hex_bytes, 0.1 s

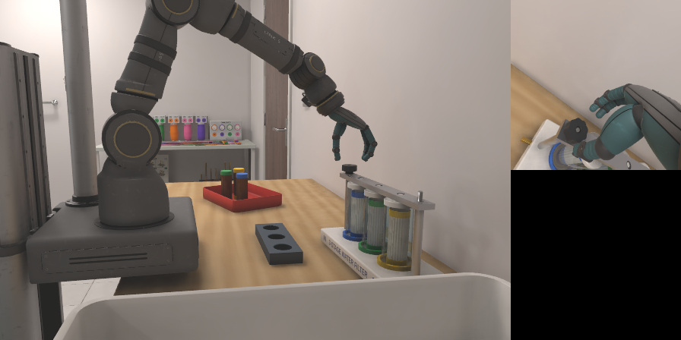R 219 119 938, 0 100 0, 100 0 -2, 49, tips 12 8 105, 21 69 106, 6 69 105. Base. Camera 328, 0 16 99, 100 0 0

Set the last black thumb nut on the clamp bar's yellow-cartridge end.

70B8527DF8058017C249880780D801800800800800800800800800800
